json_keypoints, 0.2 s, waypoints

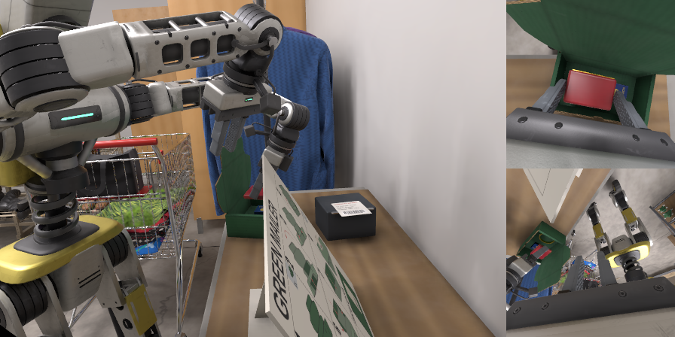R 411 53 291, -45 14 -88, -29 -96 0, 24. L 344 316 119, -46 -10 -88, -20 98 -1, 81. Base. Camera 755 -496 423, -45 85 -27, 89 44 -7
{"right": {"points": [465.6, 36.7, 396.9, 417.6, 74.1, 291.2, 404.9, 32.4, 291.2]}, "left": {"points": [399.0, 327.7, 224.7, 333.8, 365.6, 118.4, 353.8, 266.3, 119.1]}, "base": [0.0, 0.0, 0.000]}

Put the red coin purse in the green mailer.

{"right": {"points": [465.3, 36.3, 396.9, 417.3, 73.8, 291.2, 404.7, 32.2, 291.1]}, "left": {"points": [394.5, 327.1, 213.7, 329.7, 362.7, 107.6, 349.0, 268.1, 108.0]}}
